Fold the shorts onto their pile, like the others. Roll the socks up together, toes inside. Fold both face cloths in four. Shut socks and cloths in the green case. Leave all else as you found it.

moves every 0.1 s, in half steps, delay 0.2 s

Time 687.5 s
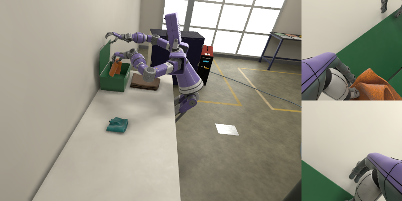C532 R404643751421556474447417483050t515514624i521579625m504579625r488580622e525641786 L434666666453587516582550473005t517464625i523444626m505446626r488453621e512654587

hold
hold
hold
hold
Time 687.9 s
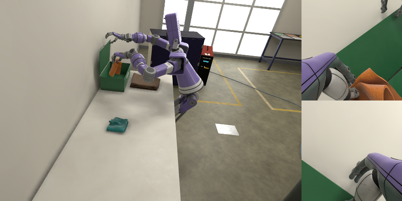C532 R404643751421556474447417483050t515514624i521579625m504579625r488580622e525641786 L434666666453587516582550473005t517464625i523444626m505446626r488453621e512654587

hold
hold
hold
hold
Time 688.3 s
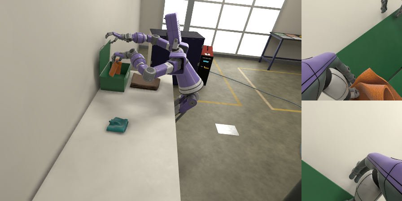C532 R404643751421556474447417483050t515514624i521579625m504579625r488580622e525641786 L434666666453587516582550473005t517464625i523444626m505446626r488453621e512654587

hold
hold
L497502515500498500500
L492504530500496500500
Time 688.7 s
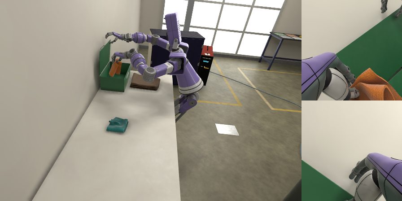C532 R404643751421556474447417483050t515514624i521579625m504579625r488580622e525641786 L434666666453587516582550473005t517464625i523444626m505446626r488453621e512654587

L486508548500494500500
L482512559500492500500
L481514563500492500500
L483516563500492500500
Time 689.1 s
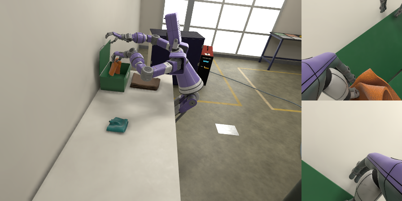C532 R404643751421556474447417483050t515514624i521579625m504579625r488580622e525641786 L431667673452587515583550475005t517464625i523444626m505446626r488453621e507655591

L483518563498490500500e463506565
L483520563498490502500e467506564
L482520561500490502500e471508565
L482524561500490500500e473512567
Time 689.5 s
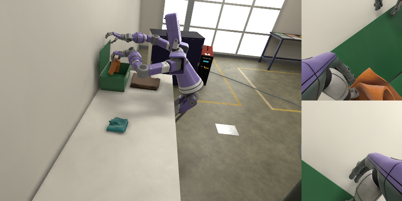C532 R404643751421556475447417483050t515514624i521579625m504579625r488580622e525641786 L427670686452587511585550481005t516464625i523444626m505446626r488453621e499657605

L480524559500492500500e478510568
L482526559500492500500e482512567
L482528559500492502500e485512566
L484532559500492502500
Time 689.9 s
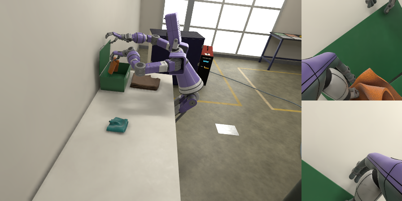C532 R404643751421556474447417483050t515514624i521579625m504579625r488580622e525641786 L423675699451587508586550486005t516464625i523444626m505446626r488452621e493659618

L483532557500492500500
L483534553500492500500
L484540550500492502500
L484546548500492502500
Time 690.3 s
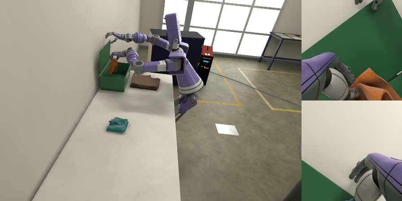C532 R403643751421556474447417483050t515514624i521579625m504579625r488580622e525641786 L420682710451587505586549491005t516464625i523444626m505446626r488452621e490661633

L484548542500494500500
L483552536500496500500e506516550
L486556530e508518539
L489558525e509522535
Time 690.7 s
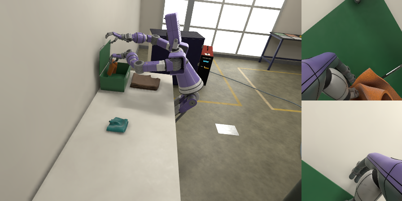C532 R404643751421556474447417483050t515514624i521579625m504579625r488580622e525641786 L416692720451587502587549495005t516464625i523444626m505446626r488452621e491666646

L490558519e510524529
L490552512
L493536508
L497528505
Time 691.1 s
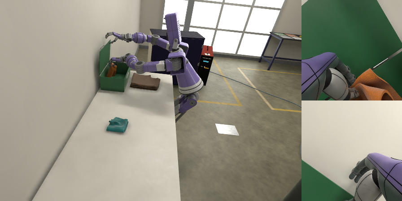C532 R403643751421556474447417483050t515514624i521579625m504579625r488580622e525641786 L414703725450587502587550496005t516464625i523444626m505446626r488452621e493670654

L498512502
hold
hold
hold
